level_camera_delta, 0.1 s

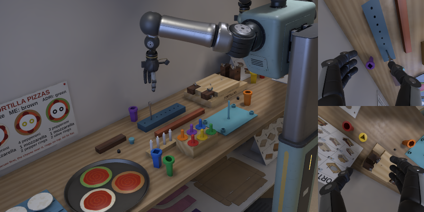R 456 629 1981, 0 100 0, -15 0 -99, 90, tips 0 -54 145, 23 53 146, 0 53 146, -23 53 147. L -97 741 1648, -10 99 5, 23 7 -97, 76, tips 0 52 145, 23 -41 147, 0 -42 147, -23 -40 147. Base. Camera 949, -4 47 88, 100 8 0

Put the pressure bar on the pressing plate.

R500500500500500500500t500500500i500501500m500500500r500500500 L468517462500491499487t500491500i500505500m500504500r500504500 B500500500
